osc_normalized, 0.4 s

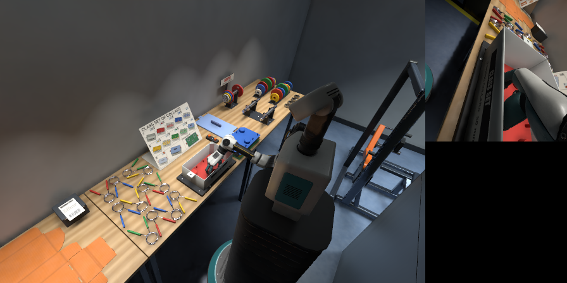R 424 -224 28, 2 3 -100, 41 91 3, 54, tips 15 12 124, 24 81 126, 6 82 126, -10 40 61, -21 39 56. Base. Camera 42 648 1099, 32 -69 -65, -88 -46 5

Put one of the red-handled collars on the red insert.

[0.002, 0.002, 0.380, 0.000, 0.000, 0.000, -0.11, -0.001, 0.006, 0.000, 0.000, 0.000, 0.000, 0.000, 0.000, 0.000, 0.001, -0.001, 0.016, -0.001, 0.000, 0.012, 0.000, 0.000, 0.000]
